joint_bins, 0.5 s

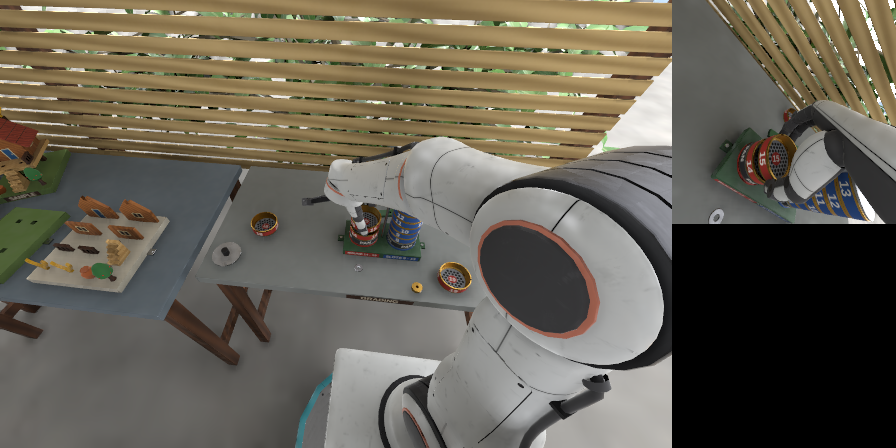R joints -28 4 126 -67 40 57, 554 143 125, 1 -27 -96, 100 0 1, 83, tips 21 13 177, 34 117 178, 9 119 178, -14 61 79, -31 59 72. Torso joints 475. Base. Camera 17 167 736, 63 8 -77, 12 -99 0

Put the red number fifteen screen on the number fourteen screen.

127 134 130 118 123 143 129 128 128 128 128 128 128 128 128 128 128 128 128 128 128 128 128 128 128 128
